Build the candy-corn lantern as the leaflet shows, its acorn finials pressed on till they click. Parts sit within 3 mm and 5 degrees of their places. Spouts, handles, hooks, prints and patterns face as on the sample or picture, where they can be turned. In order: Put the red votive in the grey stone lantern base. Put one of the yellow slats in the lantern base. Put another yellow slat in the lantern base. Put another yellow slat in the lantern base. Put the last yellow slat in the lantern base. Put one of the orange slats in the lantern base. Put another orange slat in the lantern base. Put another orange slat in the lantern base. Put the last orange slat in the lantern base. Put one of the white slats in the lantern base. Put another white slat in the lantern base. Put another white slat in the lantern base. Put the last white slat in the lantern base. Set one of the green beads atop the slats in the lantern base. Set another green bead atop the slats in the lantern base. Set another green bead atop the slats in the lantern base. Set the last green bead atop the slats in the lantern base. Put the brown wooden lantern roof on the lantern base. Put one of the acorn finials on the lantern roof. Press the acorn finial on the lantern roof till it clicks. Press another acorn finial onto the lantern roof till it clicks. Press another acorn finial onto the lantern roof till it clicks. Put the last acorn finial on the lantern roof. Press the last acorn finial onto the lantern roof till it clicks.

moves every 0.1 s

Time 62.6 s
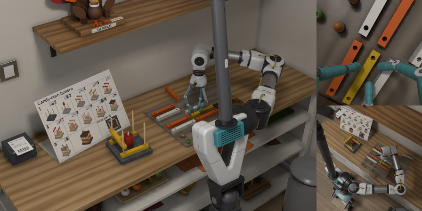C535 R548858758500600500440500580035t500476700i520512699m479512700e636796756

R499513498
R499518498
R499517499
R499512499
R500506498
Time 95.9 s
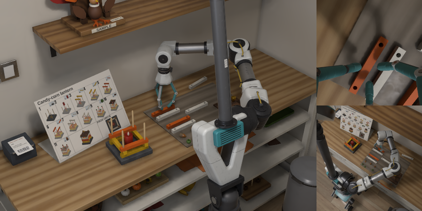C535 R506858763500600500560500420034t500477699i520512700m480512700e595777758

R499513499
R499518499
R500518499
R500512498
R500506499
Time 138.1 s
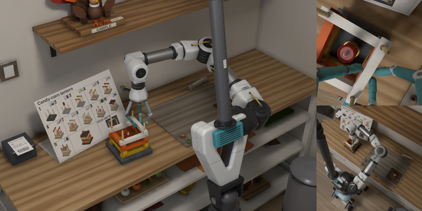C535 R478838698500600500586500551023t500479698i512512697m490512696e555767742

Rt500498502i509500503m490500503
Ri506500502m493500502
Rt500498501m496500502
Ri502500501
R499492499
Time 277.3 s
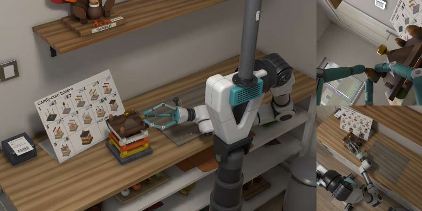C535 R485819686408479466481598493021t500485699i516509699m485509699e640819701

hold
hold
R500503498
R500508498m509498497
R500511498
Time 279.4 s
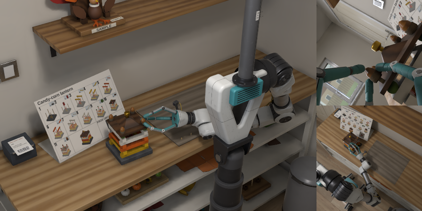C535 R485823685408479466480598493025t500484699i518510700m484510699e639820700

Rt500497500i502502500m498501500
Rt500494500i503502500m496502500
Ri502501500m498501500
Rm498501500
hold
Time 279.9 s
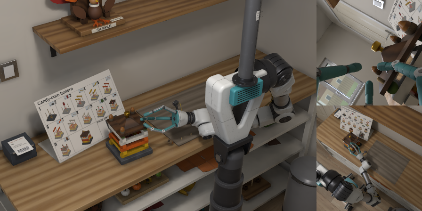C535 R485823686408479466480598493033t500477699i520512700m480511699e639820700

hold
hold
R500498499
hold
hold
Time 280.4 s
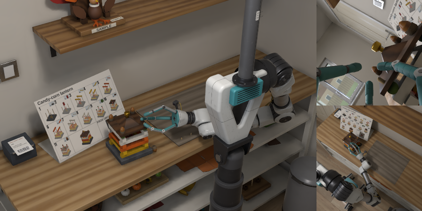C535 R485823686408479466480598492034t500477699i521512700m480512699e639820700

hold
R500498498
hold
hold
hold
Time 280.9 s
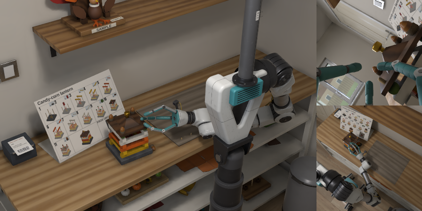C535 R485823686408479466480598493034t500477699i521512700m480512699e639820700

hold
hold
R500500499
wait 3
R499497500501496495500
R499495500502493491500
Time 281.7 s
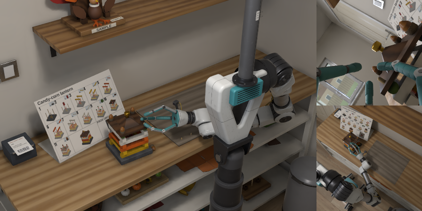C535 R485823685408480465481598492034t500477699i521512700m480512699e639820701

R499493502503488486500
R498494503504486483500
R498494503506484482500
R498495504507483481500e476433568
R498496504508482481500e470429563
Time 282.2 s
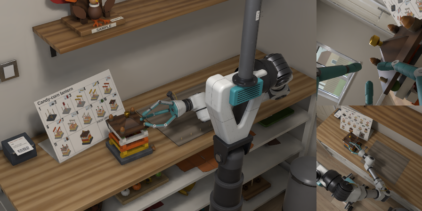C535 R485822685415502448504600497034t500477699i521512700m480512699e634801724

R497496504509482481500e464427556
R496496503511482482500
R496494503512482482500
R496494502515482483500
R495493501517483483500
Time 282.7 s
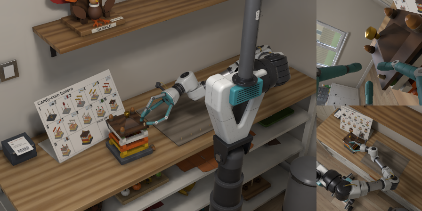C535 R484823686434529431527595515034t500477699i521512700m480512699e618774743

R495494500519483484500
R495493499521483484500
R495494499524483485500e443424505
R494494498526484486500
R495495496528484487500
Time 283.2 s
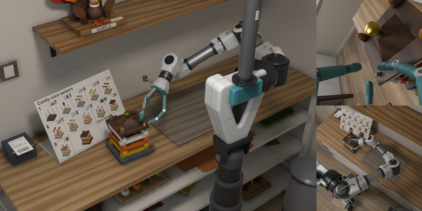C535 R484823686457558431537581545034t500477699i521512700m480512699e596745748

R495495495529485488500
R496495494530485488500
R496496493531486489500
R496497493532487489500e443440461
R496498492533487490500e445449457
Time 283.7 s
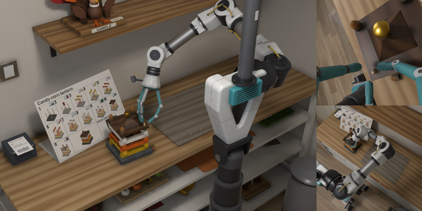C535 R484823685483589458534545582034t500477699i521512700m480512699e572716737

R496499492532488490500e447457453
R496499492531488491500e449461449
R497500493526490492500e457472454
R498500494521493494500e468484465
R499500496513496496500
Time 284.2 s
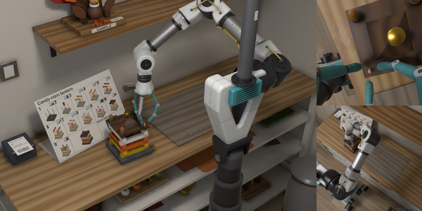C535 R484824685498600495524506597034t500477699i521512700m480512699e553702719

hold
hold
hold
hold
R500499498
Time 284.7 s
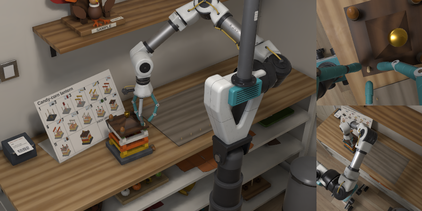C535 R484824685500600500522500598034t500477699i521512700m480512699e551701716

Re504514512
Re507528522
Re510540529
Re510547529
Re511549527
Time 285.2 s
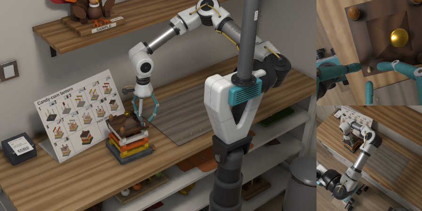C535 R484824685500600500522500598034t500477699i521512700m480512699e553711724

Re509552523
Re509553520
Re507550515
hold
hold
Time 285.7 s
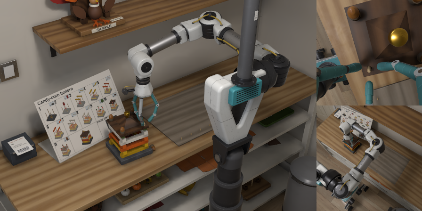C535 R484824685500600500522500598034t500477699i521512700m480512699e556730732

hold
hold
hold
R500493498500505500500t500494500i504503499m495503500
R500486499500511501500t500492500i506504499m494504500
R501481499499520501500i505503500
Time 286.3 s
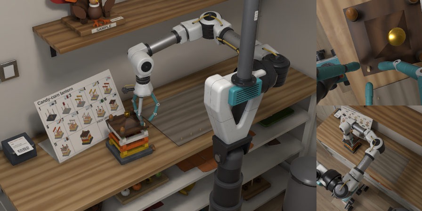C535 R484823685500600500525500597039t500474699i522513699m477513699e557730732

R502479500499526501500
R503481501499528501500
R504483502499528501500
R507488502499526501500
R509491504499524501500
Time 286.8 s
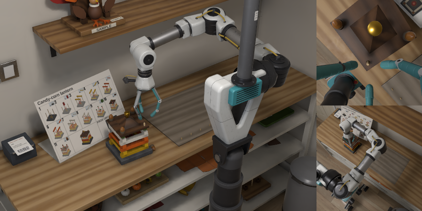C535 R485816686498600499557502582048t500469699i526515700m474515699e560726734

R511497505499525501500
R512501506498526501500
R514505507498529500500
R515507508498532500500
R516509508498534500500
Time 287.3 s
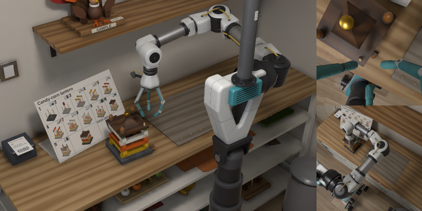C535 R490816689496600498585504552048t500469699i526515700m474515699e567725737

R516509508498535501500
R515510508497535501500
R513512507497534500500
R511515506497534500500
R509517504497534500500
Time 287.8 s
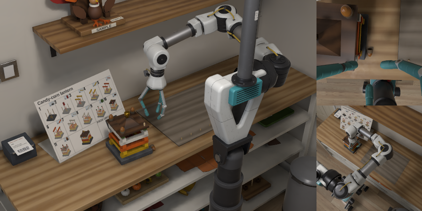C535 R495820693494600496599506511048t500469699i526515700m474515699e574727741

R506518502497535500500
R504520501496535500500e507508504
R503522501496534500500
R502526500497531500500
R501540499498522500500
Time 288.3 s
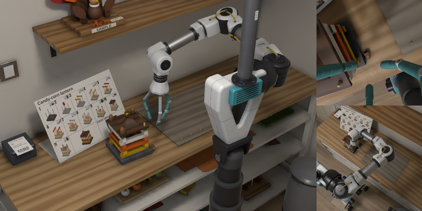C535 R498830694492599494591505459048t500469699i526515700m474515699e576731742

R500556498
R500563498
R500561499
R500549499
R500537498
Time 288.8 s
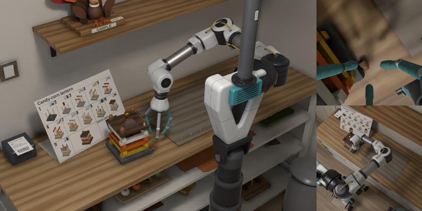C535 R498852694491599494586505450048t500469699i526515700m474515699e573744741

R500522498
hold
R500503499500500500500
hold
hold
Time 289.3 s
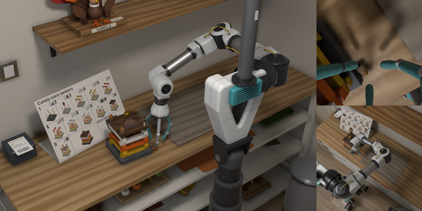C535 R498858694491599494586505450048t500469699i526515700m474515699e572748741

hold
R498506497
R496512496500499500500e493507496
R496516495
R496516496501499500500
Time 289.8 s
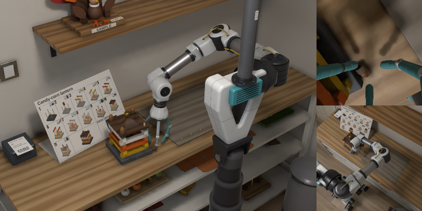C535 R497862693491599494587504450048t500469699i526515700m474515699e571750740

R498515496
R500512496
R502508495
R504504493
R506501492
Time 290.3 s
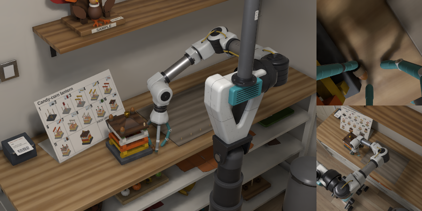C535 R497866692491599495587505451048t500469699i526515700m474515699e569752739

R509499491
R512499492
R514499493
R515499494
R516499494
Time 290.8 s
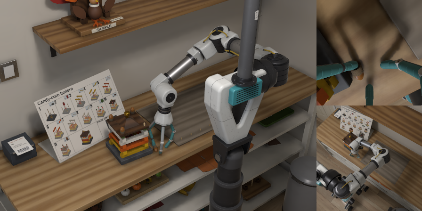C535 R502866689491599495587505451048t500469699i526515700m474515699e571752740

R516499494
R516499493
R516499494
R516499494
R516499494
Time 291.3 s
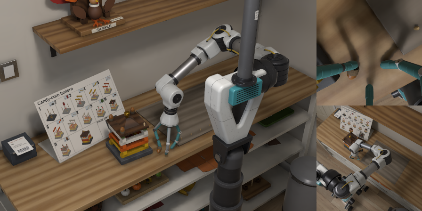C535 R509866687491599495587505451048t500469699i526515700m474515699e574751741

R515499494
hold
R506500497
hold
hold
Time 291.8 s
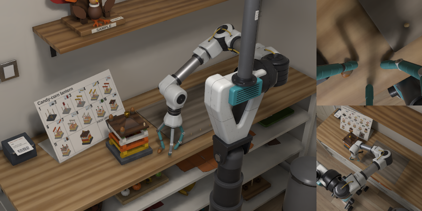C535 R512866686491599495587505451048t500469699i526515700m474515699e576751742

R500499498
hold
R500497498500498500500
R501488499501494500500e500489501
R501480499503488500500t500503500i497498500m502498500
R500477499504481500500t500504500i496497500m504497500
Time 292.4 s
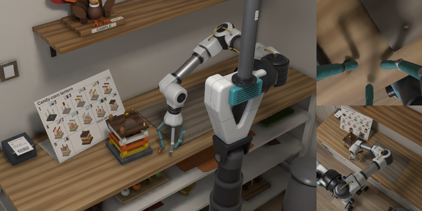C535 R513865686491599495589505454048t500469699i526515700m474515699e576748742

R498480498505475500500t500504500i496498500
R496484498506473500500t500501500i498499500m501499500
R495488498506472500500t500505499i493496498m506497498
R494491497506473500500t500502500i499500500m501500500
R494493497506473500500t500503499i496498499m504498499e487487494
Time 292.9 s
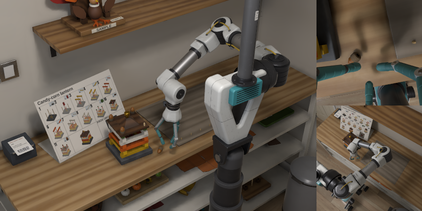C535 R512858686492600499599508487034t500475699i519511699m480511698e572741741

R494495497506473499500t500499501i503502501m498501501
R494495498506473499500
R493497497505473499500
R493497497505473499500
R493498497506473498500
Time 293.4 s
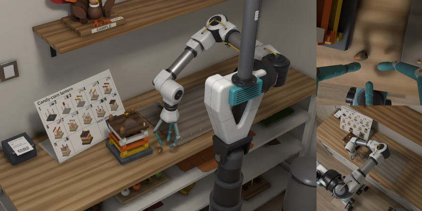C535 R509856686492600504597506525036t500475700i521512699m479512699e566737738

R492499497506472498500
R491500497506470497500
R491501497506469497500e483491489
R490502497507467497500e480492487
R489503497507467496500
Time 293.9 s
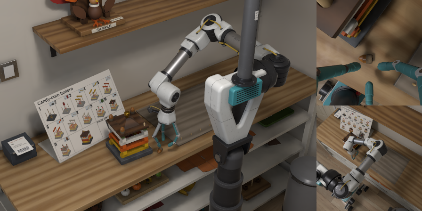C535 R506856685493599509578500562037t500475700i521512699m479512699e559734734

R488504496507467496500
R489505496506468495500
R490505497505473496500
R492503498504480497500
R495502498503488498500
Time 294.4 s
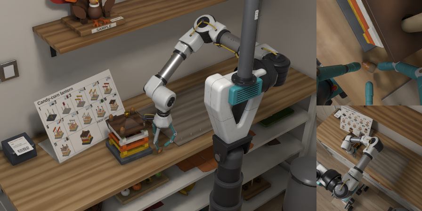C535 R502858685494599515542489590037t500475700i521512699m479512699e552734729

hold
hold
R500499499500499500500
hold
hold
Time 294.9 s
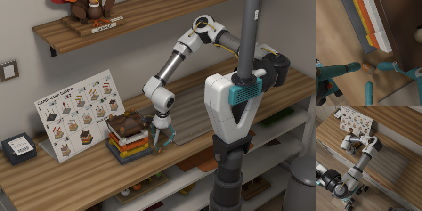C535 R501859685494599516537488592037t500475700i521512699m479512699e551734728

R499500498
R499508498
R498516498500501499500
R499522498
R499522499
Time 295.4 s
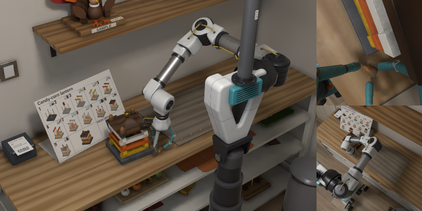C535 R501862685494599516537488592037t500475700i521512699m479512699e550737727

R500516499
hold
hold
Rt500503500i498499500m502499500
Rt500505500i493496500m507496500
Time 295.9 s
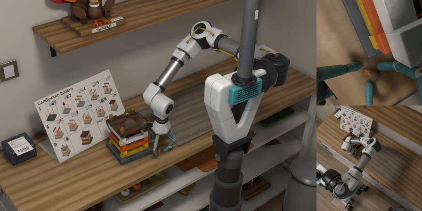C535 R501867685495599516538487592036t500476700i521512699m479512699e549740727

Rt500505500i496498500m508495500
R500500498t500505500i496497500m504498500
Rt500505500i500499500m499501500
Rt500502499i496498499m504498499
Rt500504498i492496497m509495497
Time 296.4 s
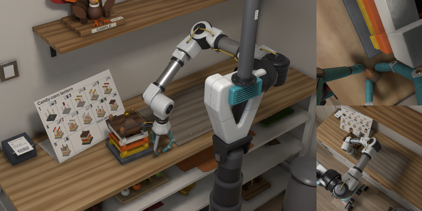C535 R501867685494599516538488592025t500483700i517509700m483510700e549740727

Rm508495497
R499500499t500504499i492496498m508496498
Ri492497498m508498498
hold
hold
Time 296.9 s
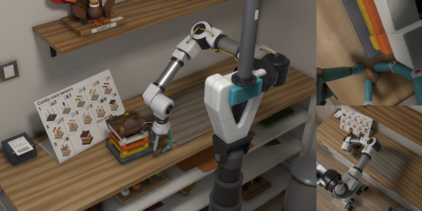C535 R501867685494599516538487592021t500484698i516508699m485507699e549740727

R500486499
R500473500498500501500
R501466501491502504500
R502467503482504507500
R502471506475507511500
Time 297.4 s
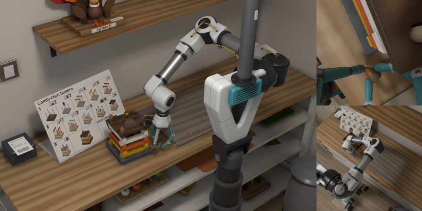C535 R500859684491599508540496592021t500484698i516508699m485507699e557736732

R501474509470508513500
R501476510468509515500
R500476512467510515500
R499477513467510516500
R497477515468511516500
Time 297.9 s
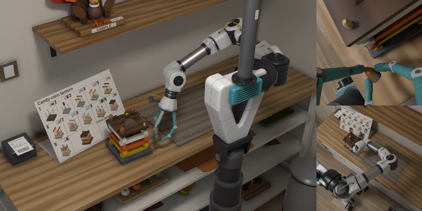C535 R500848686472590467547542578021t500484698i516508699m485507699e592747747

R496478516469512517500
R496477517470512518500
R495477518472513518500
R495477518473514519500t500502500m509499498
R494476516475515519500
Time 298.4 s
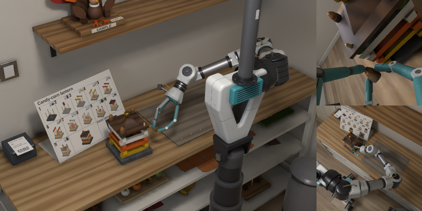C535 R496837691446561442542579544021t500484699i516508699m485508699e621770744

R493475512478516520500i492498498
R492474505481516521500m509498498
R491474498484517521500
R490476491487518521500t500502499e533551461
R490477485490518521500i491498498
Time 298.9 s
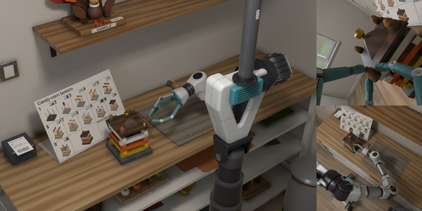C535 R491824694421527445523596513021t500484699i516508699m486508700e637790731

R490480481492518521500m508497497
R490482480494518520500
R491487481496517518500
R492492483498516516500
R492501484499515516500
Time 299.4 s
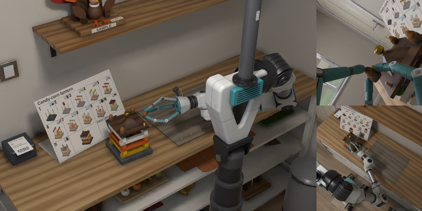C535 R486816688407500464499600503021t500485698i516509700m485508699e643813708

R493509486499515516500m509498498
R496513490500513515500
R498513493500511512500
R500509497
R500505498t500501500m509498497
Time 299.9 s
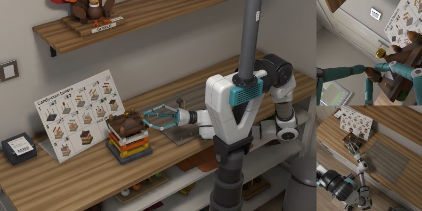C535 R485819685404482480481598504021t500485698i516509700m485508700e641829678

hold
hold
hold
R501503499
R503507499
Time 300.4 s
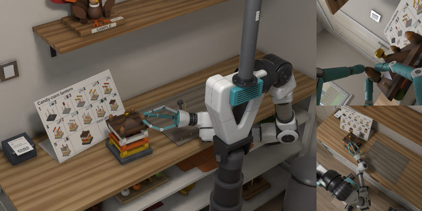C535 R485820685404481481480598504021t500484699i516509700m486508699e641830676

R503509499
R502510499
R500510499
R500510499
R500507499
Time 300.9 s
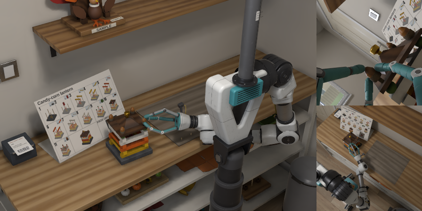C535 R486824685404481481480598504021t500484699i516509700m486508699e641830674

hold
hold
hold
hold
Rt500501500i495499499m504499499
Rt500499500i500500501m500500501
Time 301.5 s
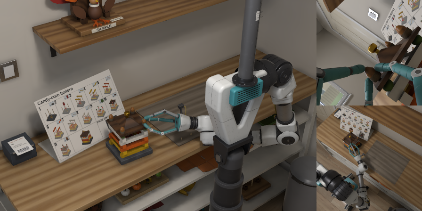C535 R486825686404481481480598504022t500484699i517509700m485508700e641830673

Ri501500500m499500500
Rt500498500i501501500m499501500
Rt500497500i502501499m499501499
Rt500497500i502502500m498502500
Rt500497500i503502500m497502500
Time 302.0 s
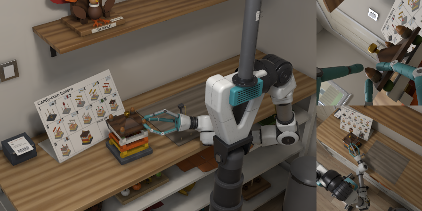C535 R486825686404481481480598504028t500480699i519510700m483509700e641830673

Rt500497500i502501500m497502500
Ri501501500
Rt500498501m499501500
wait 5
R499498498
hold
hold
hold
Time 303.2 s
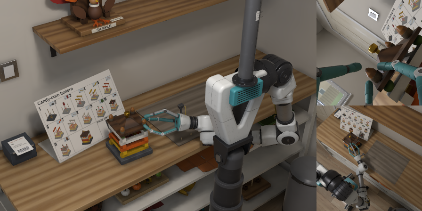C535 R486825685404481481480598504033t500477700i521511700m480511700e641830673

R500498500501497496500
R499496501503494492500
R499495502505490488500
R499494503506487486500
R499494503507485484500
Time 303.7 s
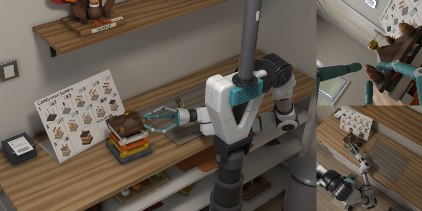C535 R485824685404492472490599506033t500477700i521512700m480511700e642824690

R499495504509484484500
R498495504510483484500
R498495504511483485500e479438578
R497495504512482485500
R497495503513482486500
